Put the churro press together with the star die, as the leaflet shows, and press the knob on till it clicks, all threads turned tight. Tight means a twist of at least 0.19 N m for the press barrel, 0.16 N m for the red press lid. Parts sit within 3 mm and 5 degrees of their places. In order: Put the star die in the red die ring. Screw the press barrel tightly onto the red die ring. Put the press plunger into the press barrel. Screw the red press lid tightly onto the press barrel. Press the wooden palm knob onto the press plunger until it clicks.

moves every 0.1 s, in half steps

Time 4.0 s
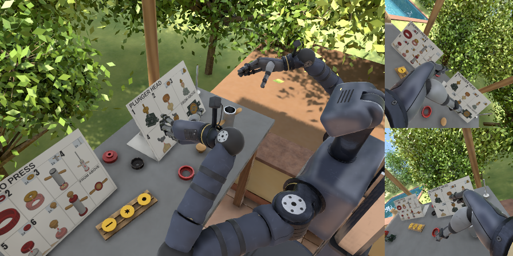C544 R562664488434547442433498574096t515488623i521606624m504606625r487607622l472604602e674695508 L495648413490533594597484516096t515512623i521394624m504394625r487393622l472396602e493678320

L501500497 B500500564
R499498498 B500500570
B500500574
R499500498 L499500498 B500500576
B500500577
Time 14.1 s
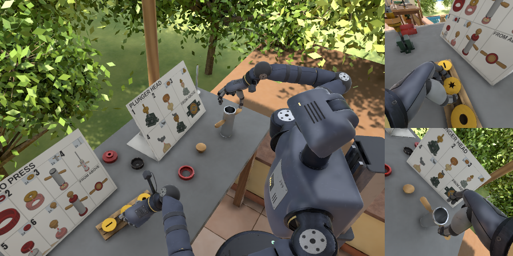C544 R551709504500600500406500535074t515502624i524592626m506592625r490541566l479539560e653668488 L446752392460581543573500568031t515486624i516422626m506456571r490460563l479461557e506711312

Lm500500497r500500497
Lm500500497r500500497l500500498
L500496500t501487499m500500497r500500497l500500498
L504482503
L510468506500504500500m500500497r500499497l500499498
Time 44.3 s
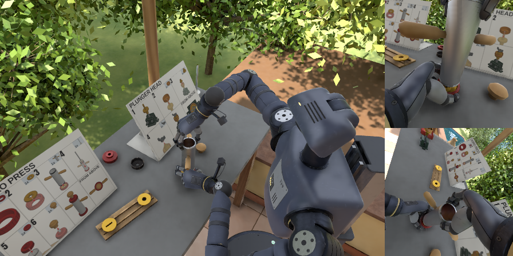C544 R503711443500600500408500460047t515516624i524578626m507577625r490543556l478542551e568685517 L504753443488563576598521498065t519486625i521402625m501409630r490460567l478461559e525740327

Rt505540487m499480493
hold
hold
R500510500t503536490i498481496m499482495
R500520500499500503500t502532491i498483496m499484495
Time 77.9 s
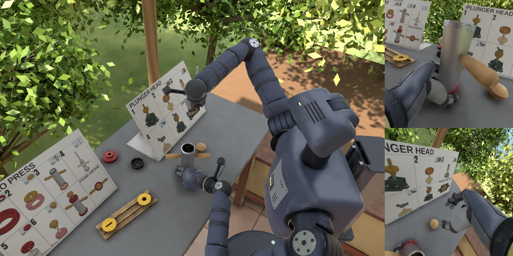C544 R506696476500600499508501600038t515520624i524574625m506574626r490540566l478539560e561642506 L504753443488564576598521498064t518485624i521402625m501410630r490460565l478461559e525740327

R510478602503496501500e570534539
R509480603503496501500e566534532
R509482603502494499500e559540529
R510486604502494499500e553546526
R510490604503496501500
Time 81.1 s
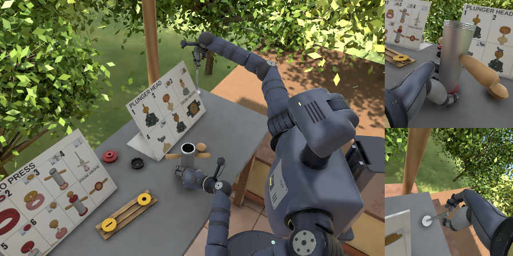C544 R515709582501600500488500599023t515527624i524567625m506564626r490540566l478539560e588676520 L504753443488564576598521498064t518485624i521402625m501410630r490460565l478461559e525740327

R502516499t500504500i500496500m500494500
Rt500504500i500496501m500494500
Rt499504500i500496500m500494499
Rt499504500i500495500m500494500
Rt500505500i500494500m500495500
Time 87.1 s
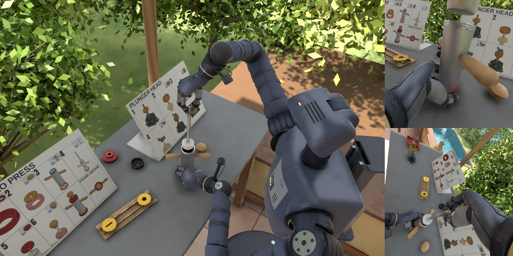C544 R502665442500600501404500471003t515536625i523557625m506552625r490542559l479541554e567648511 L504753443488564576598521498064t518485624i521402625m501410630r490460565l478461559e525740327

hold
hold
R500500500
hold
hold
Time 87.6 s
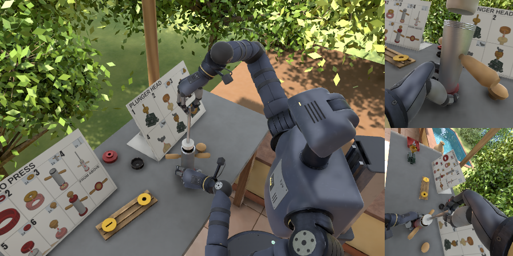C544 R502665442500600500404500471003t515536625i523557625m506552625r490542559l479541554e567649511 L504753443488564576598521498064t518485624i521402625m501410630r490460565l478461559e525740327

hold
hold
hold
R500502500
hold
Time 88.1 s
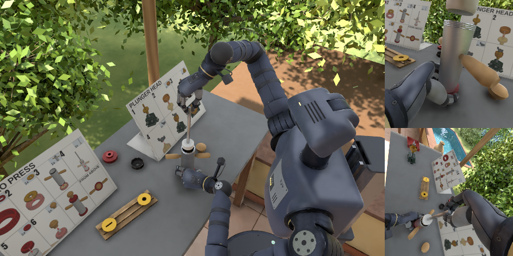C544 R502665442500600500404500471003t515536625i523557625m506552625r490542559l479541554e567649511 L504753443488564576598521498064t518485624i521402625m501410630r490460565l478461559e525740327

R499504503
R499506503
R501506502
R501504502
R501504502
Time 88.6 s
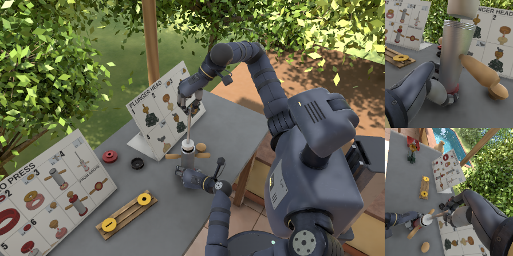C544 R502666443500600500404500471003t515536625i523557625m506552625r490542559l479541554e568650511 L504753443488564576598521498064t518485624i521402625m501410630r490460565l478461559e525740327

R500504500
hold
hold
hold
hold
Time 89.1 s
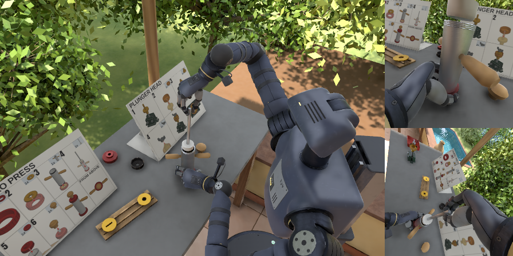C544 R503667443500600500404500471003t515536625i523557625m506552625r490542559l479541554e568650512 L504753443488564576598521498064t518485624i521402625m501410630r490460565l478461559e525740327

hold
R499506503
R499512503
R501512502
R500508500
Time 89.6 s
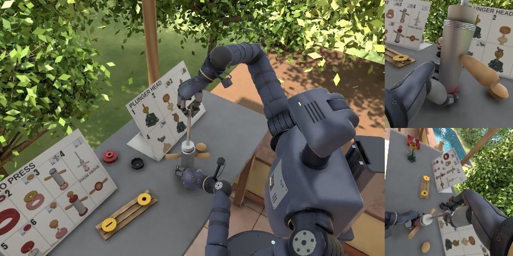C544 R503669443500600500404500471003t515536625i523557625m506552625r490542559l479541554e568651512 L504753443488564576598521498064t518485624i521402625m501410630r490460565l478461559e525740327

R500504500
R500502500
hold
hold
R499516498
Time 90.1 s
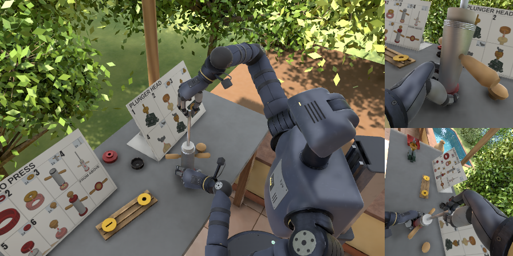C544 R503670443500600500404500471003t515536625i523557625m506552625r490542559l479541554e568652512 L504753443488564576598521498064t518485624i521402625m501410630r490460565l478461559e525740327

R500534496e506508503
R500550496e508514507
R501560497e508522510
R500570500e508528510
R500576500e508530510
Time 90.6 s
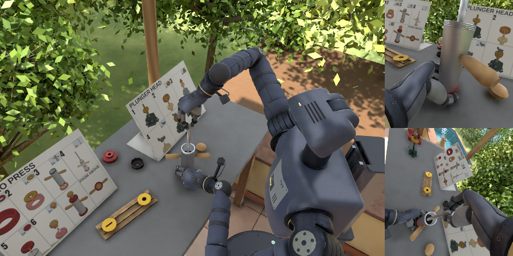C544 R503686443500600500404500471003t515536625i523557625m506552625r490542559l479541554e570657514 L504753443488564576598521498064t518485624i521402625m501410630r490460565l478461559e525740327

R500580500e508530510
R500580500
R500574500
R499564498
R501546497
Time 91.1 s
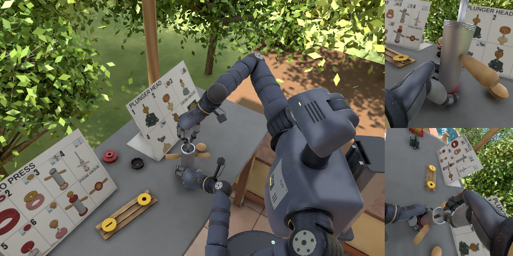C544 R503706443500600500404500471003t515536625i523557625m506552625r490542559l479541554e571664516 L504753443488564576598521498064t518485624i521402625m501410630r490460565l478461559e525740327

R500528500
R500512500
R500504500
hold
hold
R500500500500496500500t500503499i500498500m500499500
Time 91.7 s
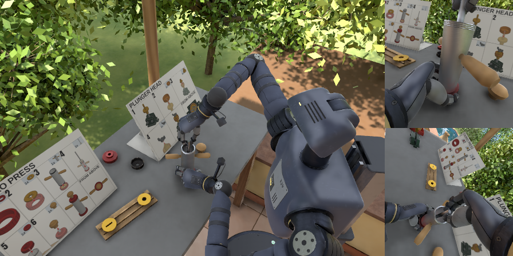C544 R503709442500600500404500471003t515536625i523557625m506552625r490542559l479541554e571666517 L504753443488564576598521498064t518485624i521402625m501410630r490460565l478461559e525740327

R500500500500492500500t500499500i500499500m500500501
R500500500500490500500t500498500i500501500m500502500
R500496500500492500500t500497500i500503500m500503500
R497482499t500497500i500504500m500505500
R492464498t500493500i500508500m500512500r500500502l500500501
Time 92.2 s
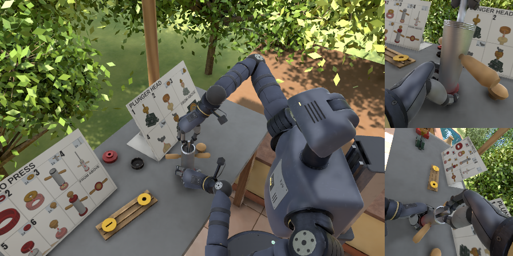C544 R503707443500600500406500465009t515533625i524560626m506555626r490542559l479541554e572666517 L504753443488564576598521498064t518485624i521402625m501410630r490460565l478461559e525740327

R473448492499504498500t500486500i500515500m500518500r500500503l500499503
R452442488499510498500t500480500i500521500m500523500r499500503l500499504e455450477
R428448480500514500500t500476500i500524500m500523500l500499504
R411460476500518500500t500480500i500519500m500521500r500500502
R403470478500520500500t500488499i500510499r500500502
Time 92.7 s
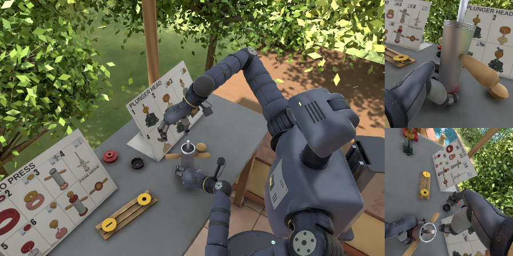C544 R487693438501600500403500475069t515505625i524590626m506588626r490542563l478539559e558654510 L504753443488564576598521498064t518485624i521402625m501410630r490460565l478461559e525740327

R400476484501520502500
R397480495501520502500r500499501e436470451
R395486505501520502500r500499501e441476450
R396494514501522502500e445488455
R398504522501522502500r500499501e448498456
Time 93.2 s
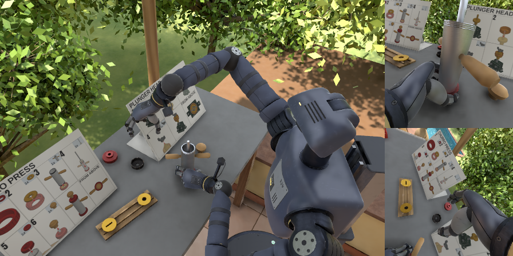C544 R459688437501600500400501494078t515500624i524593625m506594626r490541565l478539559e540647496 L504753443488564576598521498064t518485624i521402625m501410630r490460565l478461559e525740327

R404522528499522503500e454508462
R411540533499522503500r500500501
R420558537501522502500
R430572539501524502500
R439580538501522502500
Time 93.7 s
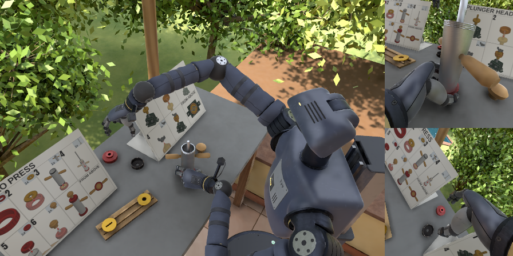C544 R436700446501600500401501515078t515500624i524593625m506594626r490540566l478539559e528652486 L504753443488564576598521498064t518485624i521402625m501410630r490460565l478461559e525740327

R446586539501522502500
R453590539501522502500
R458592539501520502500
R459594538501520502500
R461594537501520502500
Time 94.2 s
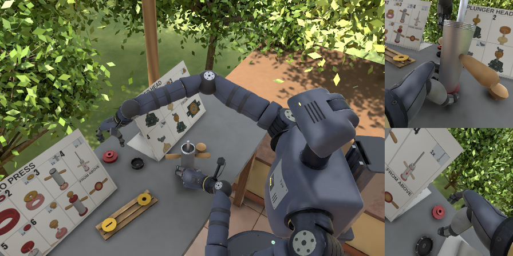C544 R423724456501600500406500534078t515500624i524593625m506594626r490540566l478539559e520665479 L504753443488564576598521498064t518485624i521402625m501410630r490460565l478461559e525740327

R465588535501518502500
R469578531500516500500
R479560523500514500500
R485540515501508502500
R491520509501504502500
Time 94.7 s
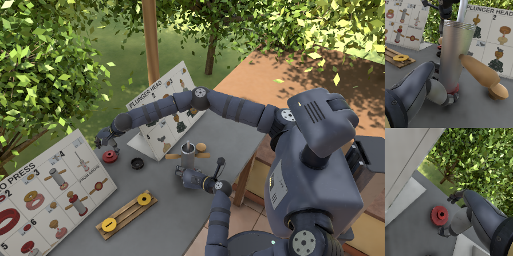C544 R415742462500600500411500547078t515500624i524593625m506594626r490540566l478539559e514677471 L504753443488564576598521498064t518485624i521402625m501410630r490460565l478461559e525740327

R496508505
R499502503
hold
hold
hold
hold
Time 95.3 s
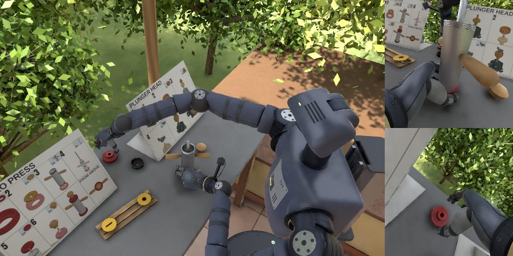C544 R415743463500600500412500547078t515500624i524593625m506594626r490540566l478539559e514678470 L504753443488564576598521498064t518485624i521402625m501410630r490460565l478461559e525740327

R500514500t500504501i500498501
R501528502t500508501i500495501m500497500r500500499l501500499
R499536503t500502500i500498500m500500499r500499500l501500501
R498536501t500506500i500497500m500497500r500500499l501500500
R500532500t500496500i500502500m500499500r500500501l500500501
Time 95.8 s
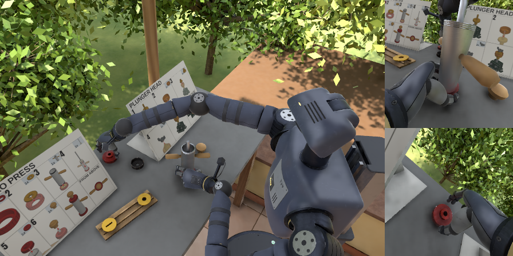C544 R415750463500600500412500547070t515506625i524590626m506592625r490540566l479539559e513682469 L504753443488564576598521498064t518485624i521402625m501410630r490460565l478461559e525740327

R500526500i500502500
R500516500
hold
hold
hold
Rt500502500i500496500m500495500
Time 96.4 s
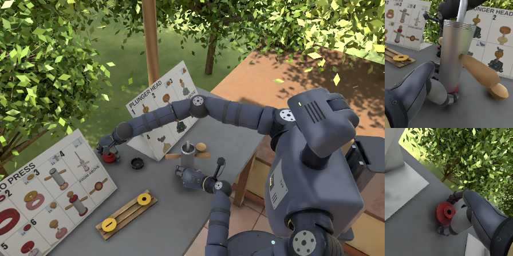C544 R415754463500600500412500547074t515502625i524591626m506591625r490540566l479539560e513684468 L504753443488564576598521498064t518485624i521402625m501410630r490460565l478461559e525740327

hold
Rt500502500i500496500m500495500
Rt500502500i500496500m500495500
Rt500502500i500496500m500495500
Rt500502500i500496500m500495500
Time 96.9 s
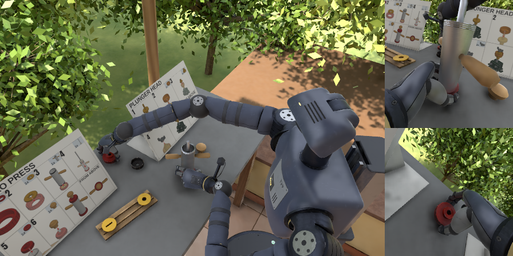C544 R415754463500600500412500547063t515505625i524584626m506583626r490540566l479539560e513684468 L504753443488564576598521498064t518485624i521402625m501410630r490460565l478461559e525740327

Rt500503500i500496500m500495500
Rt500498500i500496500m500499500
Ri500495500
Rt500504500i500499500m500497499r500500499
Rt501516499i499496499m500493498r500500497l500500498
Rt501524499i499492499m500489498l501500497
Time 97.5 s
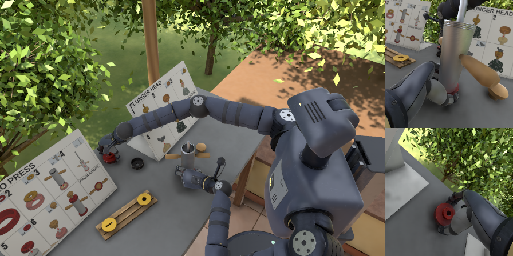C544 R415754463500600500412500547060t515505625i524581626m506580625r490540565l479539559e513684468 L504753443488564576598521498064t518485624i521402625m501410630r490460565l478461559e525740327

Rt501523498i499490499m500489498r500500497
Rt501524497i499487498m500486497r500500497l501501497
Rr500500497
Rr500500497l500500498
Rr500500497l500500498
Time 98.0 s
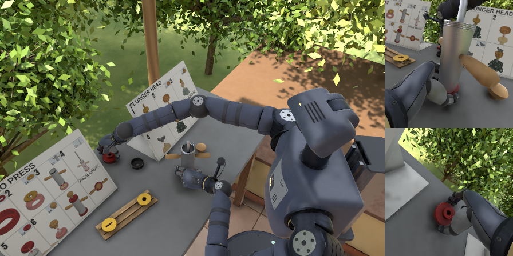C544 R415754463500600500412500547058t516506624i524580625m506579625r490540561l479540555e513684468 L504753443488564576598521498064t518485624i521402625m501410630r490460565l478461559e525740327

R500490500
R502470499i499489499m500488497r500501497l500501498
R506446494500498500500
R515428485500494500500
R524414478500490500500t500524498r500501499l500501499e518436533
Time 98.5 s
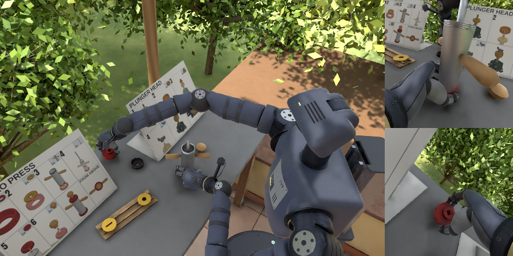C544 R417743462500600500411500545058t516506624i524580625m506579625r490541557l478541552e515677473 L504753443488564576598521498064t518485624i521402625m501410630r490460565l478461559e525740327

R530406472500486500500
R535404467499484498500
R536402466499482498500r499501499
R536404466499482498500
R538404465499484498500
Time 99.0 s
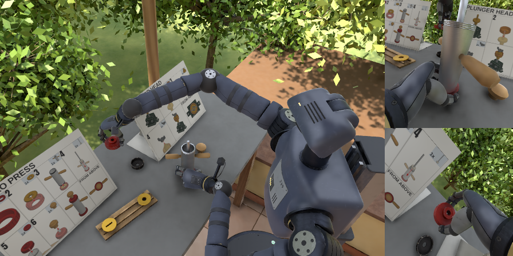C544 R426717453500600500405500531058t515506624i524580625m506579625r490542556l478542551e522660481 L504753443488564576598521498064t518485624i521402625m501410630r490460565l478461559e525740327

R542406465500482500500
R547410465500482500500
R556414465499482498500
R564422463499480498500
R575436466499480498500e542464527
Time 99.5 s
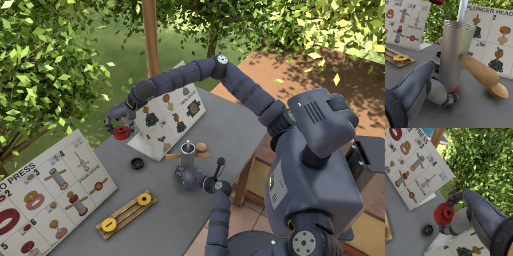C544 R440693443499600500401499515058t515506624i524580625m506579625r490542556l478542551e531649487 L504753443488564576598521498064t518485624i521402625m501410630r490460565l478461559e525740327

R587454468501480497500
R598474471499482498500
R603494475499482498500
R606506485499482498500
R606514494499484498500
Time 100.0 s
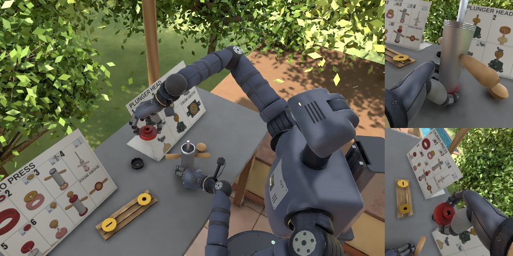C544 R467687437499600500400499497058t515506624i524580625m506579625r490542556l478542551e545647499 L504753443488564576598521498064t518485624i521402625m501410630r490460565l478461559e525740327

R605520504499484498500e563520548
R603526514499482498500e571528550
R598532521499482498500e574538548
R590534523501484497500
R571532520501488497500
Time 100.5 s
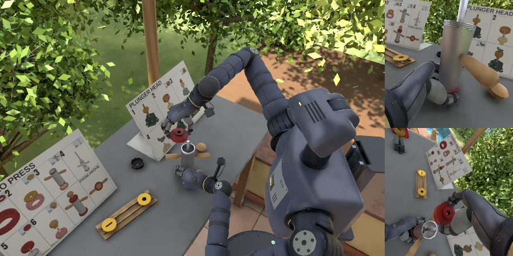C544 R495694441499600500402499481058t515506624i524580625m506579625r490542556l478542551e564656512 L504753443488564576598521498064t518485624i521402625m501410630r490460565l478461559e525740327

R543526513499492498500
R523518505
R511510503
hold
R500502500
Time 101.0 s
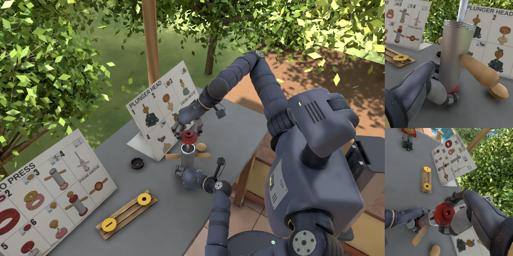C544 R502698443500600500402500478058t515506624i524580625m506579625r490542556l478542551e570661516 L504753443488564576598521498064t518485624i521402625m501410630r490460565l478461559e525740327

hold
hold
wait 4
R500514500
R499528498502498499500
R501526497
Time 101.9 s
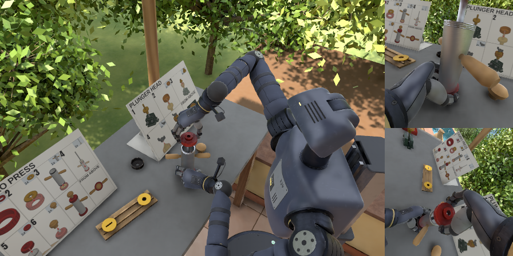C544 R502702442500600500403500477058t515506624i524580625m506579625r490542556l478542551e570662516 L504753443488564576598521498064t518485624i521402625m501410630r490460565l478461559e525740327

R501518497
R500514500
R498510501
hold
hold
hold
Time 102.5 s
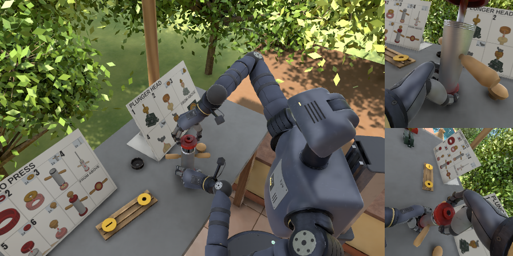C544 R502705442500600501403500477058t515506624i524580625m506579625r490542556l478542551e570663516 L504753443488564576598521498064t518485624i521402625m501410630r490460565l478461559e525740327

R502514499
R502528499
R500530500
R500524500
R500520500
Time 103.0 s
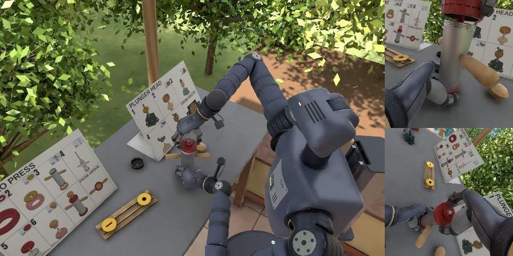C544 R502711442500600501403500477058t515506624i524580625m506579625r490542556l478542551e569665516 L504753443488564576598521498064t518485624i521402625m501410630r490460565l478461559e525740327

R500514500500504500500
R500508500500512500500
R500504500500524500500e484484493
R503502501500544500500t504523498m500488497r500501500
R503502501502564499500
